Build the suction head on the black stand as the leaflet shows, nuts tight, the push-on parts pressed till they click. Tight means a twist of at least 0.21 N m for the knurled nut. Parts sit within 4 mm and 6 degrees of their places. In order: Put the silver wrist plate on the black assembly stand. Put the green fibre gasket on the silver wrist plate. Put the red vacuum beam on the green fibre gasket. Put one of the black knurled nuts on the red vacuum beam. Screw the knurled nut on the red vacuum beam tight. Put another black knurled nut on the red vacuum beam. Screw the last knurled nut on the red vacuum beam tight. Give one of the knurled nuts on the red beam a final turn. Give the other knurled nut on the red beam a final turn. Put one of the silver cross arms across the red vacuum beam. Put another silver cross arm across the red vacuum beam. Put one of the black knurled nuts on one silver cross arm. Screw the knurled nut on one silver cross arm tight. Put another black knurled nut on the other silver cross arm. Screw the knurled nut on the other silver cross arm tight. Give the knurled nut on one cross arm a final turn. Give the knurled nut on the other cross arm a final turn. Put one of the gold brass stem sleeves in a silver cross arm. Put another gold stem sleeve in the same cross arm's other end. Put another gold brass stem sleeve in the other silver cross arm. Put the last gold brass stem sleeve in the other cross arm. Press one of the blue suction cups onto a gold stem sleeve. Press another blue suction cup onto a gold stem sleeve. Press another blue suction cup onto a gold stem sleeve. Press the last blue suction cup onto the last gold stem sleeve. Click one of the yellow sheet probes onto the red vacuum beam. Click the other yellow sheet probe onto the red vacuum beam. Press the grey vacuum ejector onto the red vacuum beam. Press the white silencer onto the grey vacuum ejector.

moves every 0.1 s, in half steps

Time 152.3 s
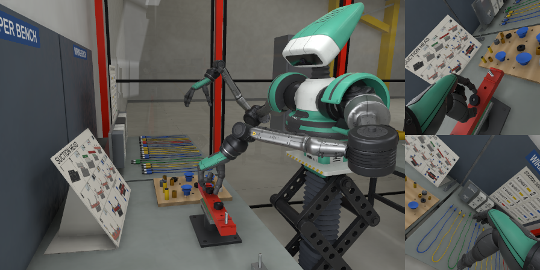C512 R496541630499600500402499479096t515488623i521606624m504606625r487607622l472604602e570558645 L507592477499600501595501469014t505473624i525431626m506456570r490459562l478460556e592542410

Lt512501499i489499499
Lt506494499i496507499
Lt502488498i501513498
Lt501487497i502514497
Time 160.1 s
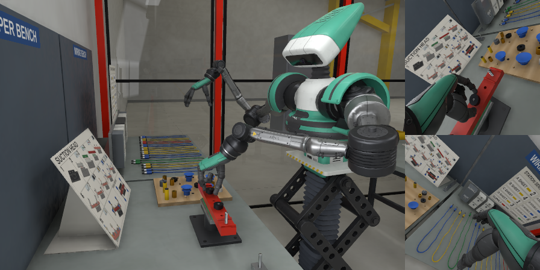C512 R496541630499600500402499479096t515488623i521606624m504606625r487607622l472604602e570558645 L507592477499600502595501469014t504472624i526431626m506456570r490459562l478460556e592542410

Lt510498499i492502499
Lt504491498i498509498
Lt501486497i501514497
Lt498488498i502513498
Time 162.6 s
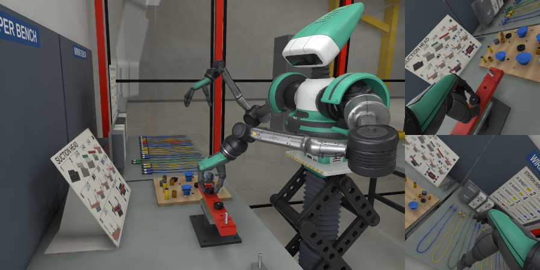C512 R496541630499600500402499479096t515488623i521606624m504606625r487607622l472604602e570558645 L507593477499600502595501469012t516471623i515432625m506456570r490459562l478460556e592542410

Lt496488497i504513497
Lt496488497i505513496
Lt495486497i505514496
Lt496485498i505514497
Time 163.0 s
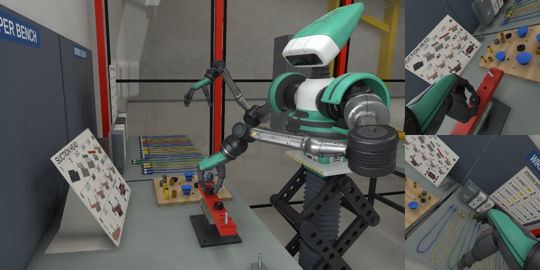C512 R496541630499600500402499479096t515488623i521606624m504606625r487607622l472604602e570558645 L507592477499600502595501469011t510470623i521433625m506456570r490459562l478460556e592542410

Lt497484498i503515497
Lt499484498i501515497
Li499514496
Lt496500500i503501499
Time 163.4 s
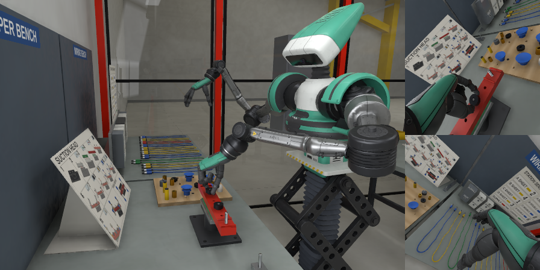C512 R496541630499600500402499479096t515488623i521606624m504606625r487607622l472604602e570558645 L507592478499600502595501469002t502465624i529438626m506456570r490459562l478460556e592542410

Lt495503500i504498500
Lt497505500i502496500
L500500500t503507500i496494500
Lt512509500i489492500
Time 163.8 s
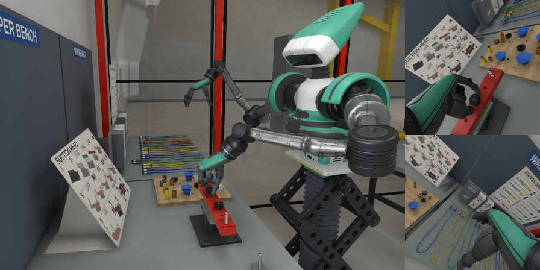C512 R496541630499600500402499479096t515488623i521606624m504606625r487607622l472604602e570558645 L507593477499600501595501469006t497467623i532436625m506456570r490459562l478460556e592542410

Lt517508500i484493500
Lt514504500i487497500
Lt508497499i494503499
Lt503490498i499510498
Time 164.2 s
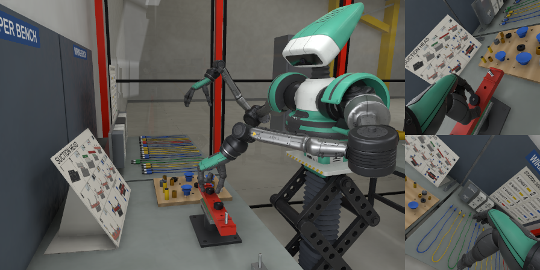C512 R496541630499600500402499479096t515488623i521606624m504606625r487607622l472604602e570558645 L507593477499600501595501469017t516475623i515429625m506456570r490459562l478460556e592542410

Lt501486497i501514497
Lt498489498i502512498
Lt497490498
Lt496490497i503512497
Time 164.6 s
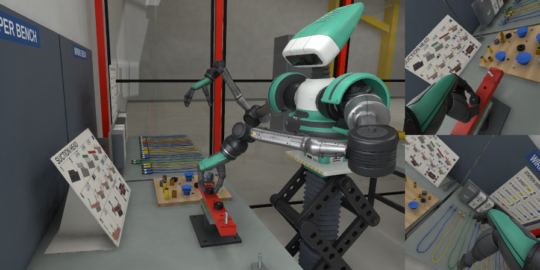C512 R496541630499600500402499479096t515488623i521606624m504606625r487607622l472604602e570558645 L507593478499600502595501469011t516470623i515433625m506456570r490459562l478460556e592542410

Lt496489497i504512497
Lt495488497i505513497
Lt495486498i505513497
Lt497485498i504514497
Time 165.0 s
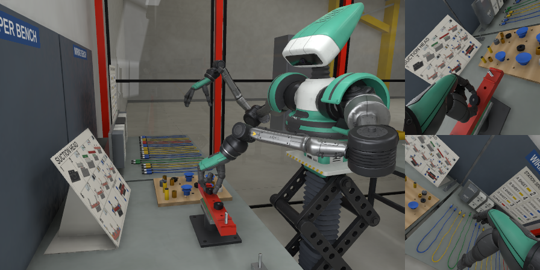C512 R496541630499600500402499479096t515488623i521606624m504606625r487607622l472604602e570558645 L507592478499600502595501469008t508469623i522435625m506456570r490459562l478460556e592542410

Lt498485498i502514497
Lt501486498i501514497
Lt496499500i503502500
Lt495502500i504498500
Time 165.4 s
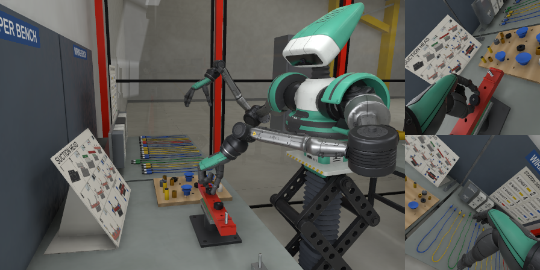C512 R496541630499600500402499479096t515488623i521606624m504606625r487607622l472604602e570558645 L507592478499600501595501469002t501464624i530439625m506456570r490459562l478460556e592542410

Li504497500
Lt500505500i500495500
Lt508508500i492492500
Lt515509500i485492500
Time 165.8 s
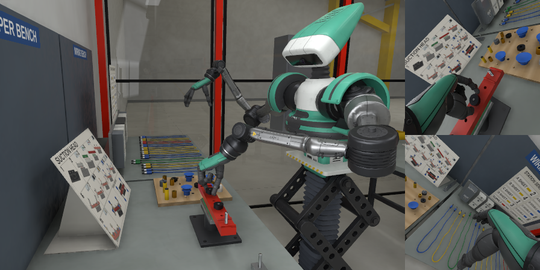C512 R496541630499600500402499479096t515488623i521606624m504606625r487607622l472604602e570558645 L507593477499600501595501469010t500470624i530433626m506456570r490459562l478460556e592542410

Lt517507500i485495500
Lt511500499i491501499
Lt505493498i497508498
Lt501487498i500513498
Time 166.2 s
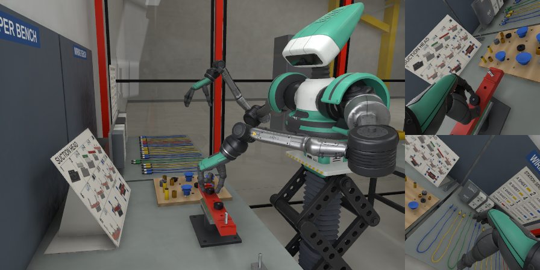C512 R496541630499600500402499479096t515488623i521606624m504606625r487607622l472604602e570558645 L507593477499600501595501469016t516474623i515430625m506456570r490459562l478460556e592542410

Lt498488498i502513498
hold
Lt497489497i503512497
Lt496489497i504512497
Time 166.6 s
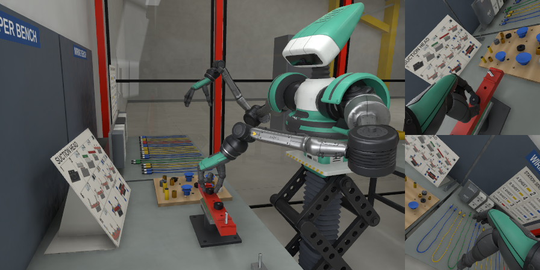C512 R496541630499600500402499479096t515488623i521606624m504606625r487607622l472604602e570558645 L507592478499600502595501469011t515470623i516433625m506456570r490459562l478460556e592542410

Lt495488497i505513496
Lt495487497i505513496
Lt496485498i504514497
Lt498485498i502514497
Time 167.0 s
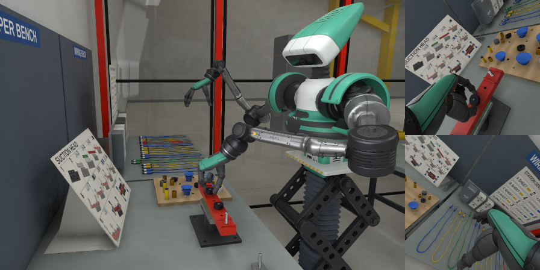C512 R496541630499600500402499479096t515488623i521606624m504606625r487607622l472604602e570558645 L507592478499600501595501469008t506469623i525435625m506456570r490459562l478460556e592542410

Lt500485498i500514497
Lt496497500i503503500
Lt496500500i504501500
Lt495502500i505499500
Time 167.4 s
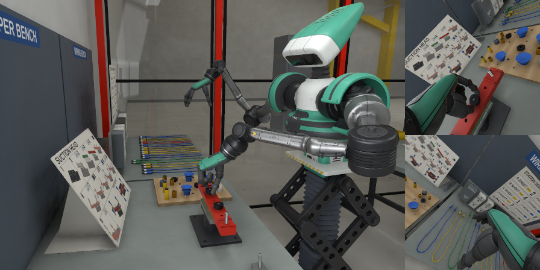C512 R496541630499600500402499479096t515488623i521606624m504606625r487607622l472604602e570558645 L507592478499600501595501469003t500465624i530438626m506456570r490459562l478460556e592542410

Lt498504500i502497500
Lt505507500i495493500
Lt513509500i487491500
L500500500t517507500i484493500
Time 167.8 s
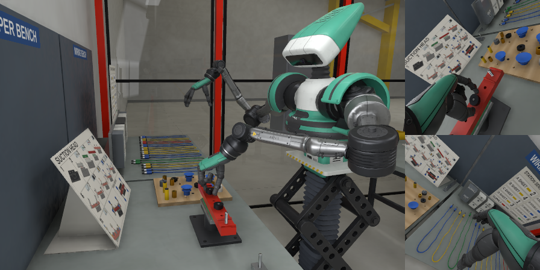C512 R496541630499600500402499479096t515488623i521606624m504606625r487607622l472604602e570558645 L507593477499600502595501469011t501471624i529433626m506456570r490459562l478460556e592542410

Lt513502499i488498499
Lt507495499i495505499
Lt502489498i499512498
Lt501487498i501514498
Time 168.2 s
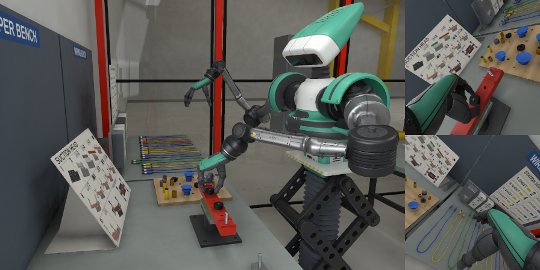C512 R496541630499600500402499479096t515488623i521606624m504606625r487607622l472604602e570558645 L507593477499600501595501469013t517471623i515432625m506456570r490459562l478460556e592542410

Lt498489497
Lt497489497i503512497
Lt496489497i504512496
Lt496488497i505513496
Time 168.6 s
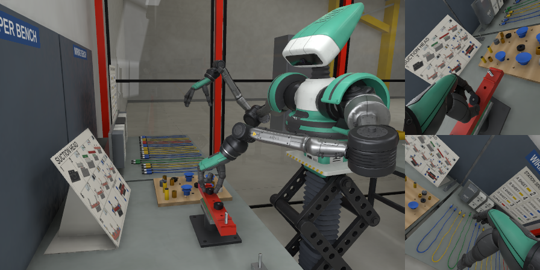C512 R496541630499600500402499479096t515488623i521606624m504606625r487607622l472604602e570558645 L507593478499600502595501469011t514471623i517433625m506456570r490459562l478460556e592542410

Lt495487497i505513496
Lt496486498i505514497
Lt496485498i503515497
Lt498484498i501515497
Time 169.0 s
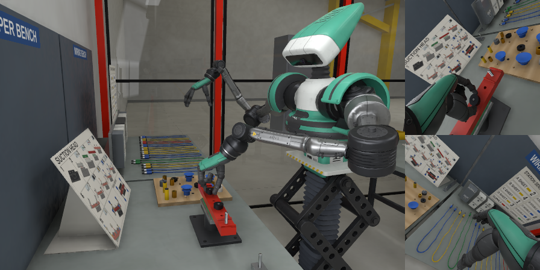C512 R496541630499600500402499479096t515488623i521606624m504606625r487607622l472604602e570558645 L507593477499600501595501469008t507469624i525435625m506456570r490459562l478460556e592542410

Li499515496
Lt496498499i503502499
Lt495501500i504499500
Lt496503500i503497500
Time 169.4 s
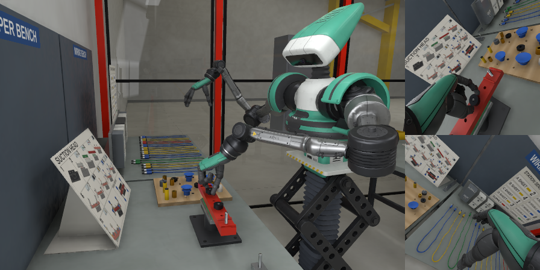C512 R496541630499600500402499479096t515488623i521606624m504606625r487607622l472604602e570558645 L507593478499600501595501469004t499466623i531438625m506456570r490459562l478460556e592542410

Lt502506500i498495500
Lt511508500i491492500
Lt517508500i485492500
Lt516506500i486495500
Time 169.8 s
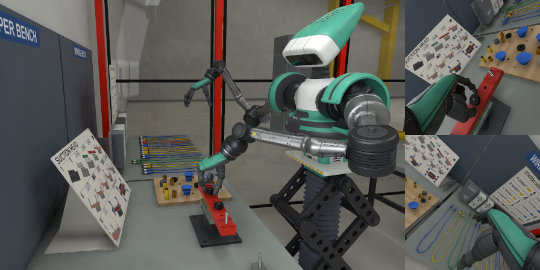C512 R496541630499600500402499479096t515488623i521606624m504606625r487607622l472604602e570558645 L507593477499600501595501469014t505472624i526431625m506456570r490459562l478460556e592542410

Lt509499499i492502499
Lt503491498i498510498
Lt501486498i501514498
Lt498488498i502513498
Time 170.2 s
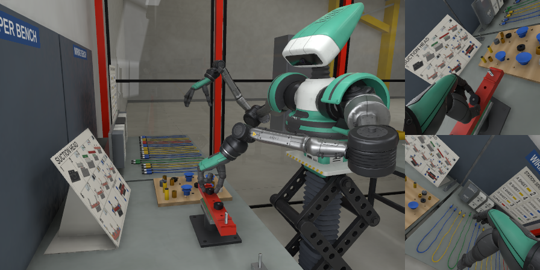C512 R496541630499600500402499479096t515488623i521606624m504606625r487607622l472604602e570558645 L507593477499600502595501469012t517471623i515432625m506456570r490459562l478460556e592542410

Lt497489498
Lt497489497
Lt497489497i503512497
Lt497488497i504512497
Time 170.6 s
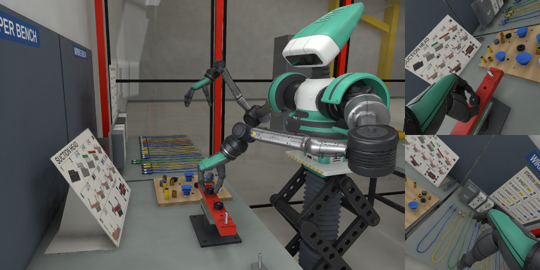C512 R496541630499600500402499479096t515488623i521606624m504606625r487607622l472604602e570558645 L507593478499600502595501469011t514470624i516433625m506456570r490459562l478460556e592542410

Lt497488497i504513497
Lt497487497i503513496
Li502513496
Lt499487497i501513496
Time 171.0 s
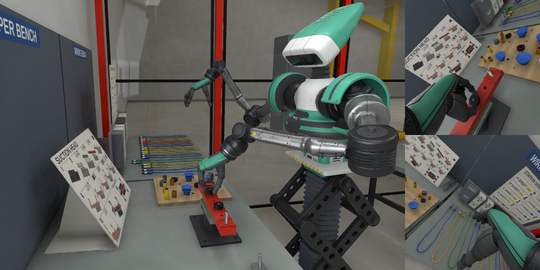C512 R496541630499600500402499479096t515488623i521606624m504606625r487607622l472604602e570558645 L507593478499600502595501469009t508469623i522434625m506456570r490459562l478460556e592542410

Lt498500500i503501500
Lt497503500i503498500
Lt497505500i503496500
Lt499505500i500496500
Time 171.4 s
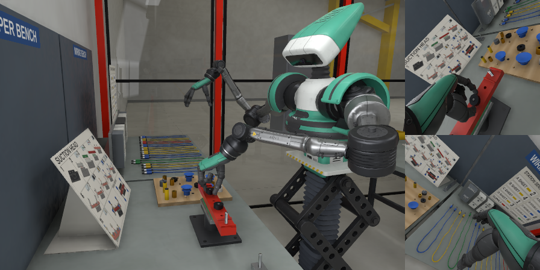C512 R496541630499600500402499479096t515488623i521606624m504606625r487607622l472604602e570558645 L507593477499600501595501469011t504471623i527433625m506456570r490459562l478460556e592542410

Lt505505500i495495500
Lt510504500i490496500
Lt512502500i489498500
Lt508499500i493501500
